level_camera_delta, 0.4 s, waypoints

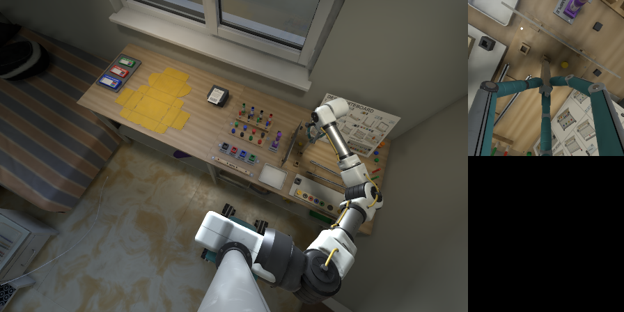R 424 1028 497, 0 100 0, 42 -1 91, 14, tips 0 -13 199, 12 6 201, -12 7 201. Base. Camera 1254, 0 93 36, 100 0 0

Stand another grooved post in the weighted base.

R493458475500500500486t500508497i479493492m521494492 B500500500
